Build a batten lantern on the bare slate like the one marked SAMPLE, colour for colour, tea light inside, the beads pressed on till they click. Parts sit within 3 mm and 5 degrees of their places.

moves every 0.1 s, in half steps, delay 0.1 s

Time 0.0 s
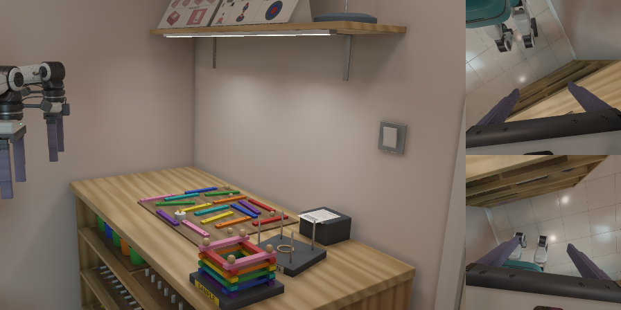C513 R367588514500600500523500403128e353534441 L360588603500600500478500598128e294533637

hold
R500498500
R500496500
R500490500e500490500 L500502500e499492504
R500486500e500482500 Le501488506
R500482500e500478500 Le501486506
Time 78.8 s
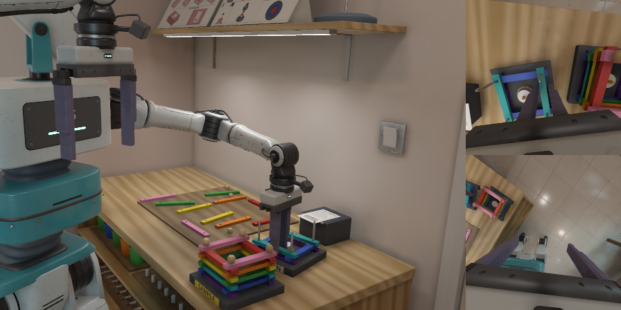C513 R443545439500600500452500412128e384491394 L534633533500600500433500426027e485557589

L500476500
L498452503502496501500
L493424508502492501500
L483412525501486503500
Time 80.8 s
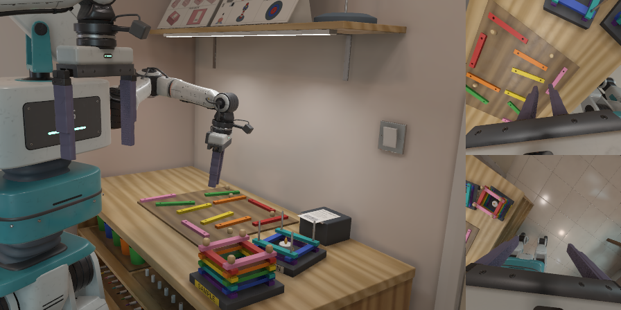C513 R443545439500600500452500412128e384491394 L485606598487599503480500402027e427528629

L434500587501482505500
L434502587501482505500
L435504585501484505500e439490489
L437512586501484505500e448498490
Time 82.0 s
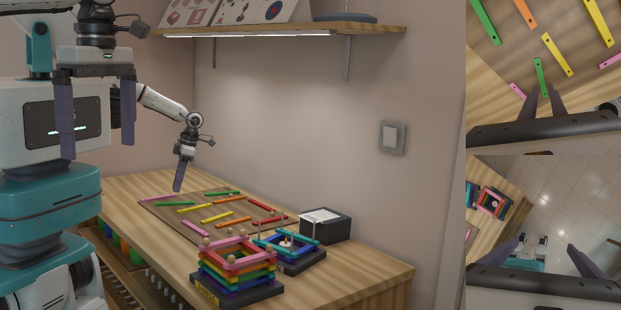C513 R443545439500600500452500412128e384491394 L450629643477597495519499402027e401529628

L500514500
L500504500
L500502500
hold
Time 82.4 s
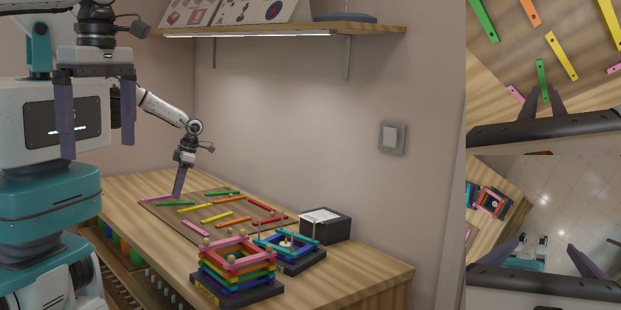C513 R443545439500600500452500412128e384491394 L450633644476597495521500402027e402532628

hold
hold
L501514498
L501526498
L503528499
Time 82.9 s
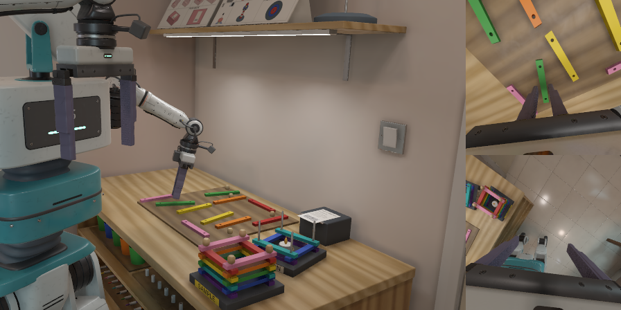C513 R443545439500600500452500412128e384491394 L450634644476597495521500402027e403532628

L500522500
L500516500
L500510500
L500506500
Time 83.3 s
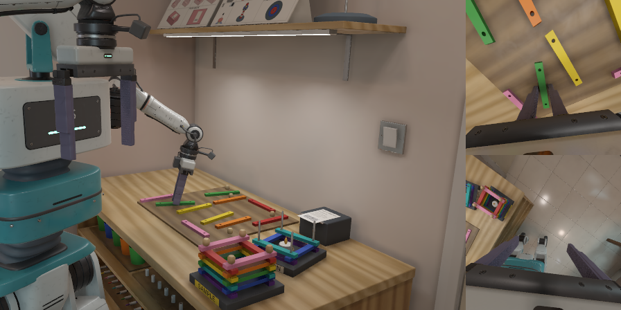C513 R443545439500600500452500412128e384491394 L450640644476597495521500402027e405534629

hold
hold
L500500500500500500473
hold
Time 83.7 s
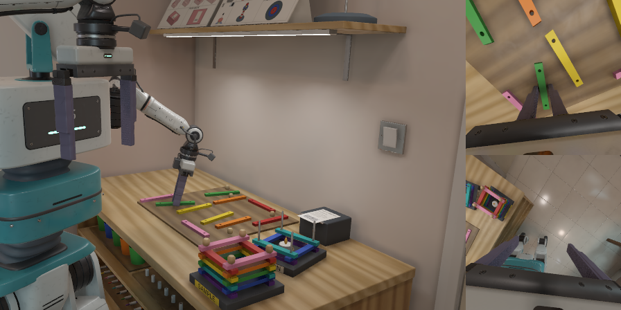C513 R443545439500600500452500412128e384491394 L450640644476597495521500402027e405534629

hold
hold
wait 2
L503482499
L507466492500498500500
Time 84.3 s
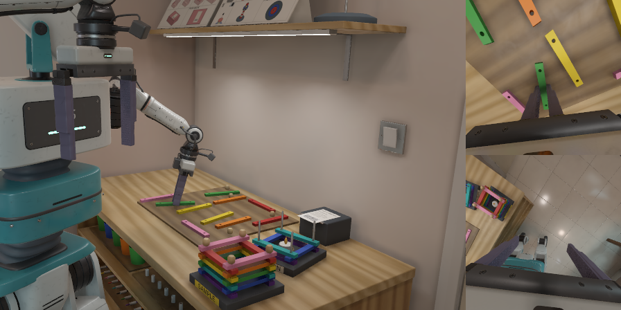C513 R443545439500600500452500412128e384491394 L450640644476597495521500402017e405534629

L526452471500496500500e503490499
L548446447500492500500e513490501
L564450431499490502500e530492504
L571458424499488502500e545498506
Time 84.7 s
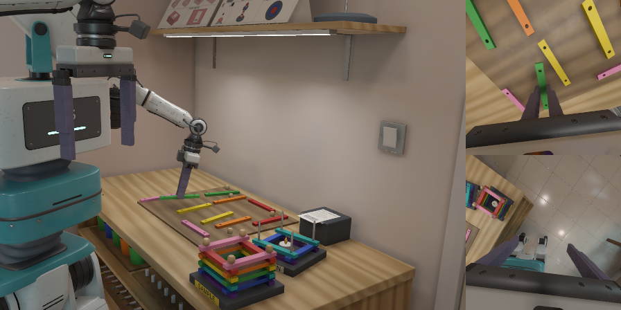C513 R442545439500600500452500412128e384491394 L456631638477597495525500403017e405531629

L573464420500486500500e552504506
L573466420500486500500e558506504
L573470420498486499500e559510503
L573472420498486499500e563512500
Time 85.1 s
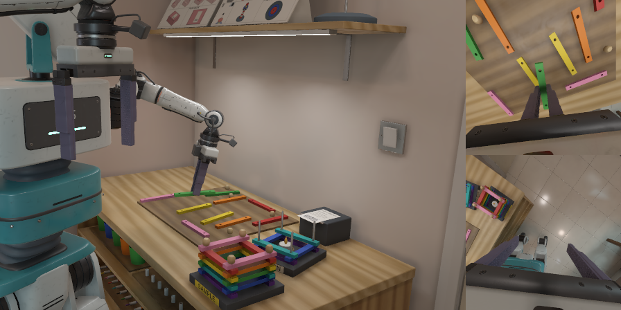C513 R443545439500600500452500412128e384491394 L473621618477597492535501406017e420532630

L575472421500486500500e572516496
L576474420500486500500
L576476420498486499500
L576478420498486499500
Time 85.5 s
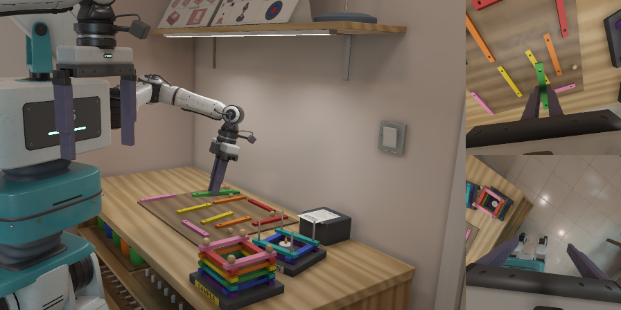C513 R443545439500600500452500412128e384491394 L488616603478597490544501410017e432535629

L576480420500486500500
L576482420500486500500
L577484418500486500500
L577486418500486500500
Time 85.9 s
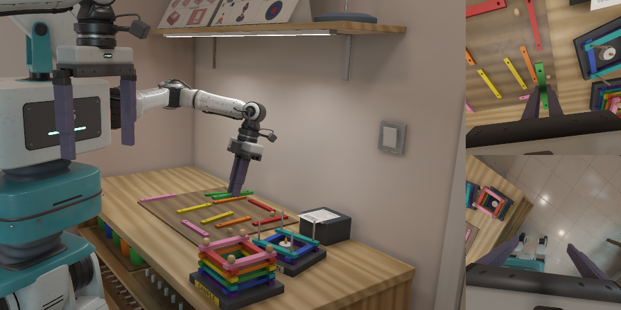C513 R443545439500600500452500412128e384491394 L504611586479597487553501415017e450538624

L579490419499486497500
L577494418499488497500
Re500498500 L577496418499488497500e576510436
L577500418501486498500
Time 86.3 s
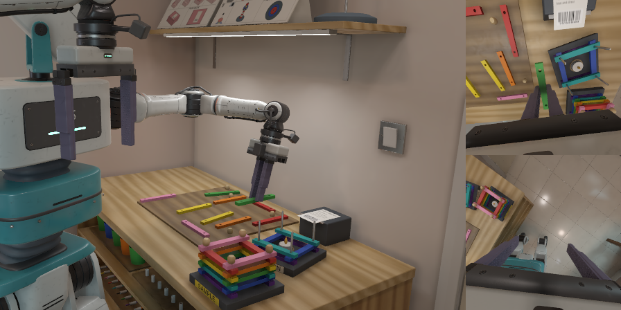C513 R443545439500600500452500412128e384491394 L521609568480597485561501421017e468543613

L580502417501486498500
L577506418501486498500
L575508421499486497500
L568510429499488497500
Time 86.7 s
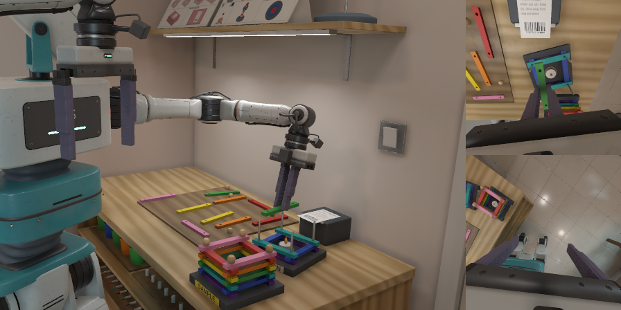C513 R443545439500600500452500412128e384491394 L540610547481597483570501429017e487546590

L553510446499490497500
L535510465501494498500
L519508483
L509504493
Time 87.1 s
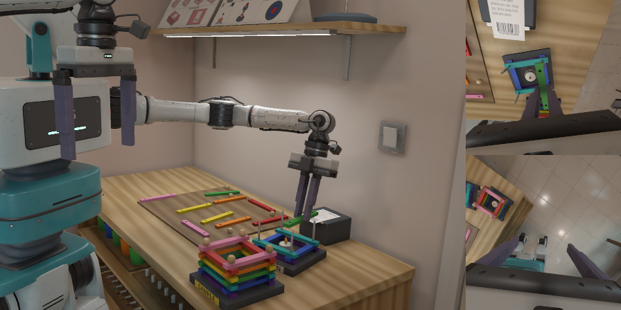C513 R443545439500600500452500412128e384491394 L550611537483597482574501433017e492546578

hold
hold
L500500500
L500500500500498500500
hold
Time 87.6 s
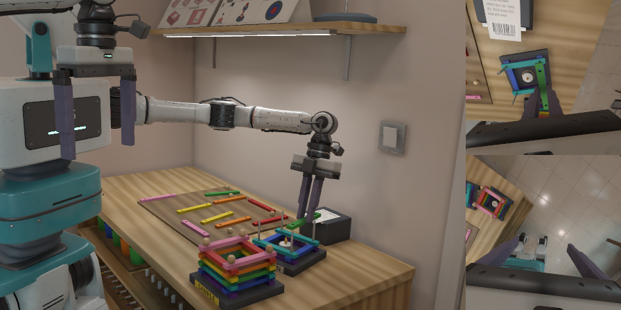C513 R443545439500600500452500412128e384491394 L551612536483597482574501433017e492547577

hold
L500508500
L500516500
L498522499498500499500
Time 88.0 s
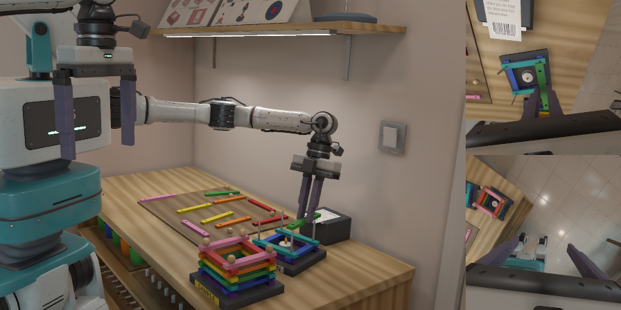C513 R443545439500600500452500412128e384491394 L551613536483597482575501434017e492547577

L500526500
L500540500
L501552498
L500554500
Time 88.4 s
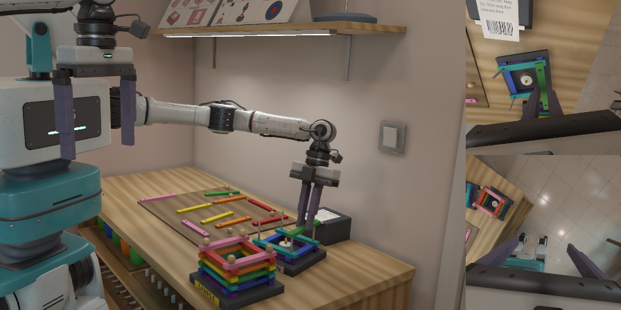C513 R442545439500600500452500412128e384491394 L551620536484597481575500434017e492551576

L500544500
L500530500
L500518500
hold
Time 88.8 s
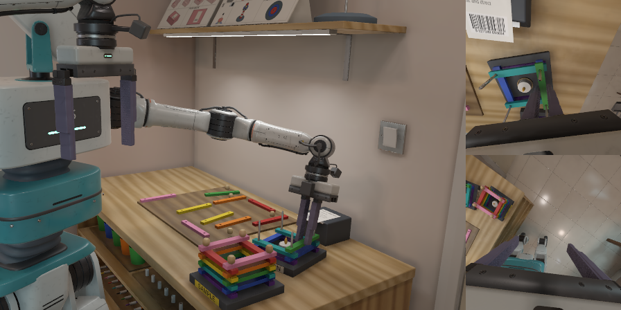C513 R443545439500600500452500412128e384491394 L551628536484597481575500434017e492553575

L500502500
hold
hold
L500502500500500500510
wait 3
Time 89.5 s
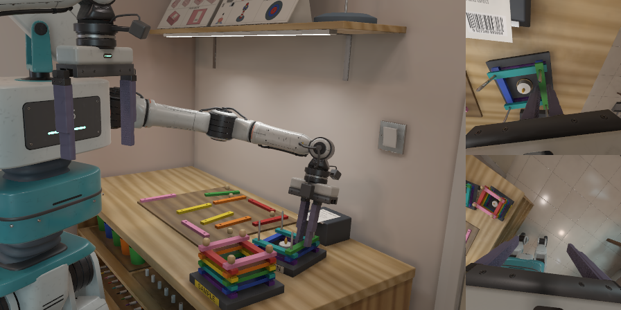C513 R442545439500600500452500412128e384491394 L551629536484597481575500434027e492554575

hold
hold
L500490500
L500474500
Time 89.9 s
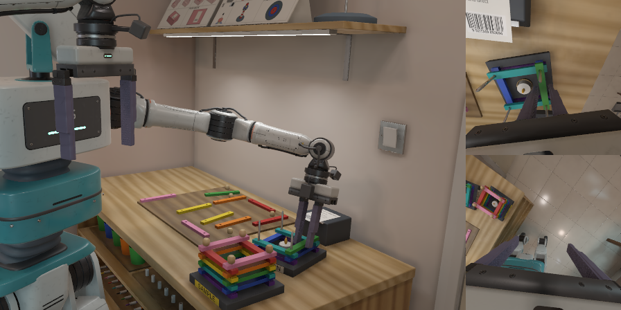C513 R443545439500600500452500412128e384491394 L551629536484597481575500434027e492554575

L497448510501502498500
L489424526503506499500
L479418550503508499500
L468432574504508498500
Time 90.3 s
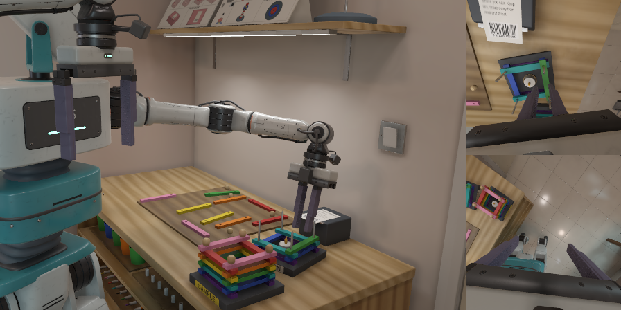C513 R443545439500600500452500412128e384491394 L548614541484597483572500431027e490548583

L459452592504508498500
L457470600501510498500
L456482602501510498500
L455492603504510498500
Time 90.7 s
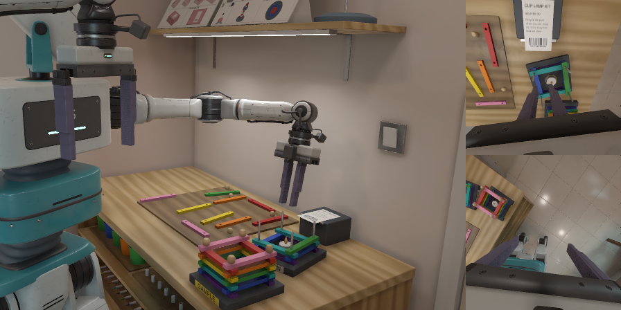C513 R443545439500600500452500412128e384491394 L540607560486598486568499427027e483545597

L454496605504508498500
L454500605504508498500
L455500603504510498500
L455500603503510499500
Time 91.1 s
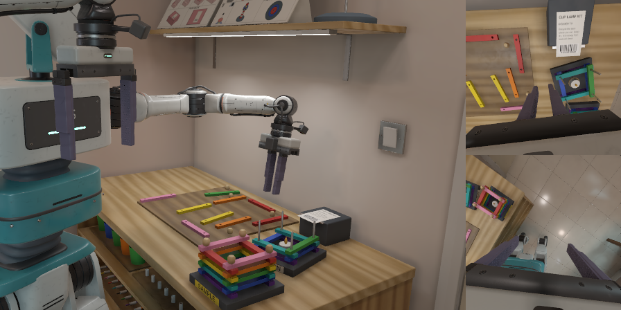C513 R443545439500600500452500412128e384491394 L529606586488599490562500422027e465542615

L455500603503508499500
L455500603504508498500
L455500603502510497500e439492536
L455500603502510497500e441496528
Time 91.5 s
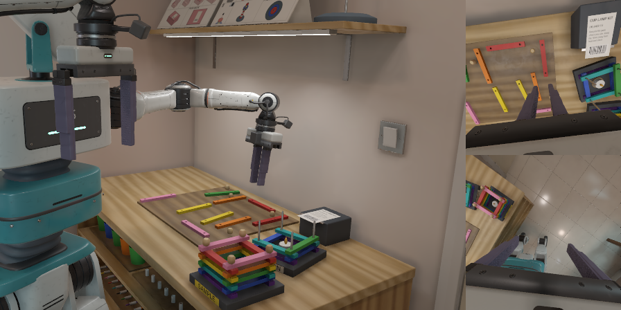C513 R443545439500600500452500412128e384491394 L520606605489599492558500418027e455539621

L456500604502510497500
L455500606505508496500
L454500605505508496500
L455500603504510498500
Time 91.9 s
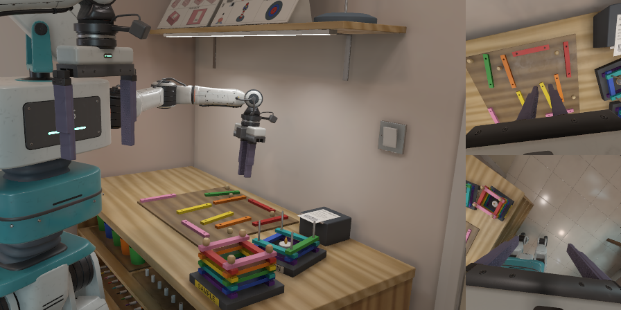C513 R443545439500600500452500412128e384491394 L510606628492600495552500415027e442538627

L456502604502510497500e464500509
L456506604502508497500e468504507
L456512602503508495500e475500506
L456522602505510496500e484500504
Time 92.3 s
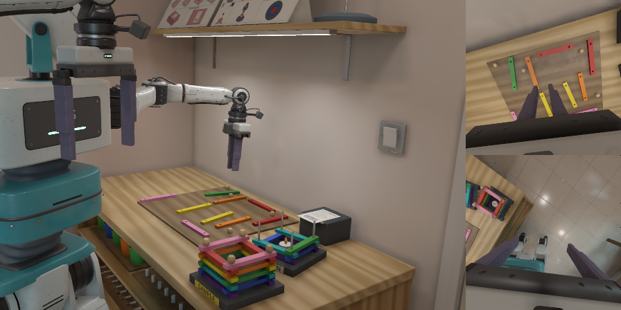C513 R443545439500600500452500412128e384491394 L501607651495600496546499411027e434537629

L459538596505510496500e493508503
L464556588502510497500e503518499
L470572570502510497500
L479586550503508495500
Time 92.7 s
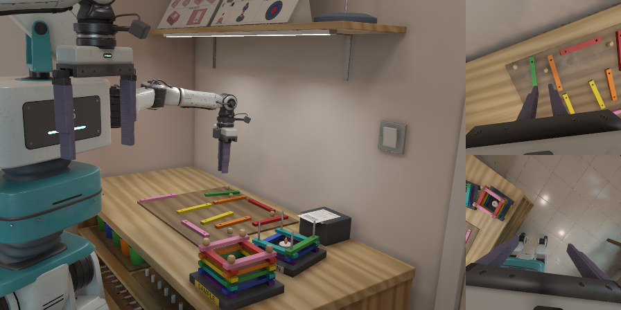C513 R443545439500600500452500412128e384490394 L491619672498600498538499408027e433540629

L488580532505506496500
L495560516504506498500
L499538506501504498500
L502518501
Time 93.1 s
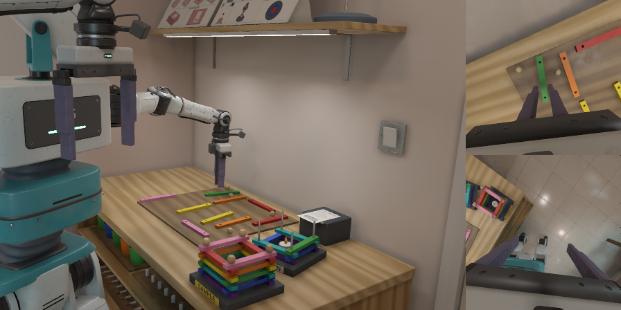C513 R443545439500600500452500412128e384490394 L489632677499600500535500406027e436544629

L501506498
hold
hold
L500500500
hold
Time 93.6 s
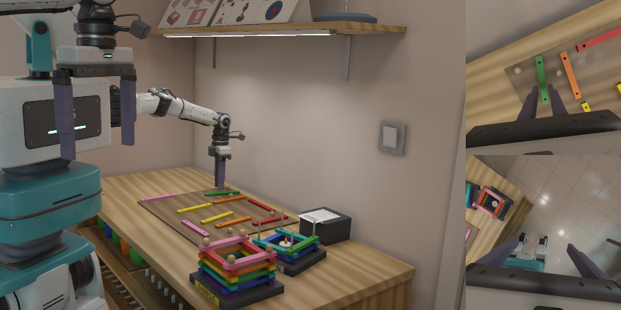C513 R443545439500600500452500412128e384490394 L489634677500600500535500406027e436545628

L500508500
L500522500
L500528500
L499526502
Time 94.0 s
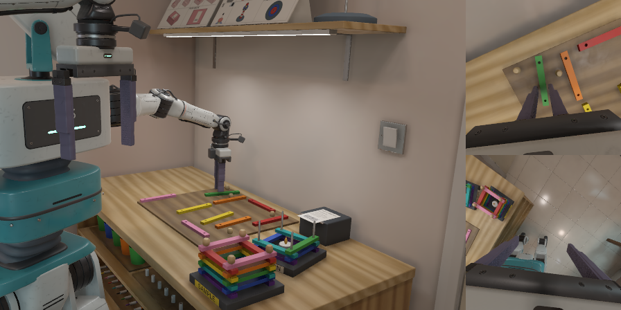C513 R443545439500600500452500412128e384490394 L489637677500600500535500406027e437546628

L500520500
L500512500503500499500
L502506501
L499502502500500500500
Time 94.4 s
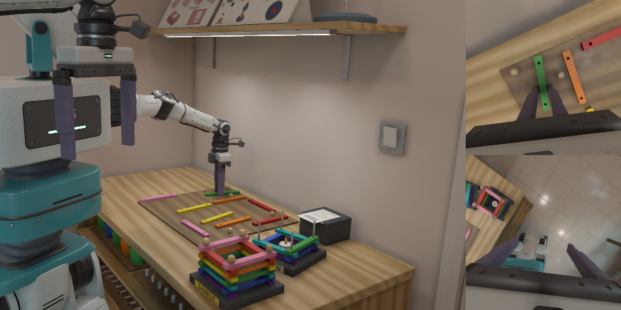C513 R443545439500600500452500412128e384490394 L489641677500600501535501406027e438547628

hold
hold
L498500499500500500473
hold
hold
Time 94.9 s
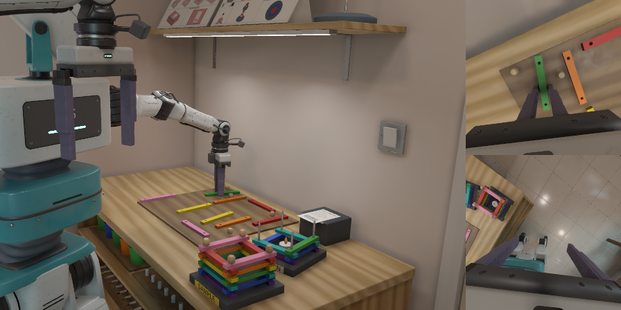C513 R443545439500600500452500412128e384490394 L489641677500600500535500406027e438548628

hold
hold
hold
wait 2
L501484498e489498503
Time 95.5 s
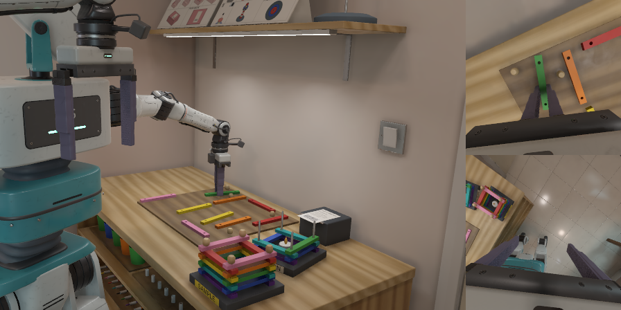C513 R443545439500600500452500412128e384490394 L489641677500600500535500406017e438548628

L503468490
L510452464500498500500
L520444435499494502500
L527444416500490500500
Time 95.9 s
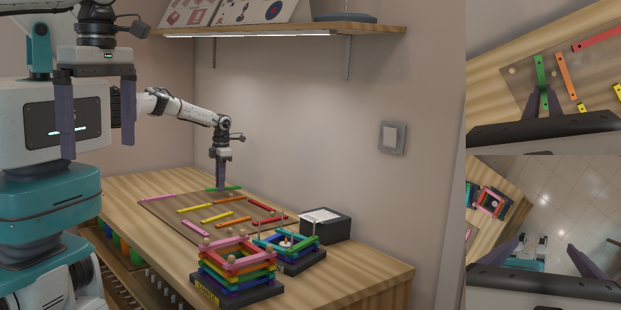C513 R443545439500600500452500412128e384491394 L491633672500600501536501407017e434545629

L529452405500488500500e467478504
L529458401497488501500e478488501
L531462397497488501500e496488500
L531466397497488501500e503492499
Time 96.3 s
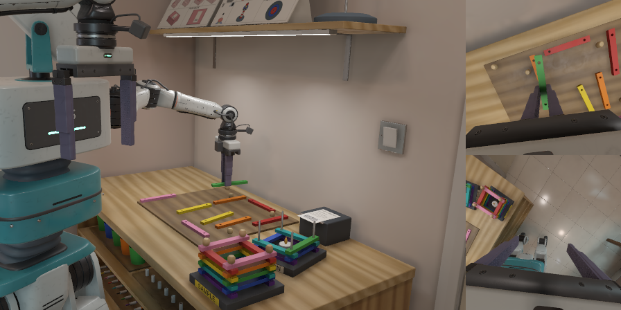C513 R443545439500600500452500412128e384491394 L498622648500600501545501411017e427538630

L531468397497488501500e513496498
L533468398498488499500e520498498
L532470396500488500500e525500497
L532472396499488502500e534502494
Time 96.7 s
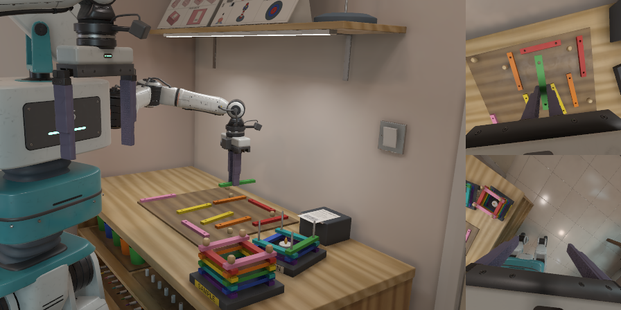C513 R443544439500600500452500412128e384491394 L504615629500600501552501414017e429537630

L532476396497488501500
L532478396497488501500
L530482395500488500500
L531486393500488500500
